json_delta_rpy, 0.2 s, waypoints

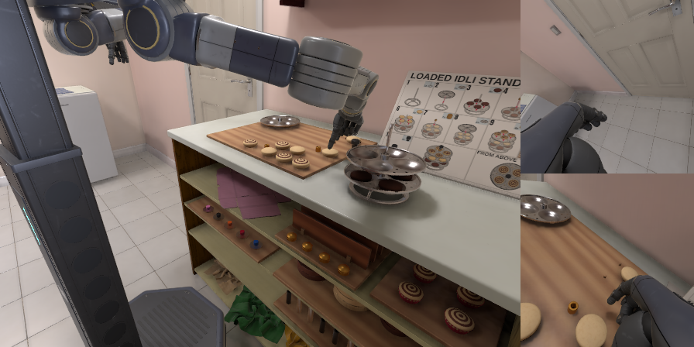R 553 -363 945, -4 25 -97, 99 17 0, 48, tips 16 4 125, 15 90 125, 7 43 74, -10 40 66, -22 39 59. L 335 504 1166, 0 0 -100, -79 -61 0, 96, tips 15 12 123, 21 -106 124, 4 -106 125, -13 -107 122, -28 -104 102. Base. Camera -237 -687 1230, 70 56 -44, 62 -78 -1

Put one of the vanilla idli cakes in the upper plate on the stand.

{"right": {"position": {"x": -1.6, "y": 4.2, "z": -18.3}, "rotation": {"roll": 0.7, "pitch": 0.0, "yaw": -0.2}, "grip": 0.42, "thumb": {"thumb_x": -0.8, "thumb_y": 4.6, "thumb_z": 0.0}, "index": {"index_x": 0.0, "index_y": -7.1, "index_z": 0.0}, "middle": {"middle_x": 0.0, "middle_y": 0.9, "middle_z": 0.0}, "little": {"little_x": 0.7, "little_y": 0.1, "little_z": 0.0}}, "left": {"position": {"x": -0.1, "y": -0.7, "z": 0.3}}, "base": {"forward": -0.3, "left": -0.1, "turn_left": 0.0}}
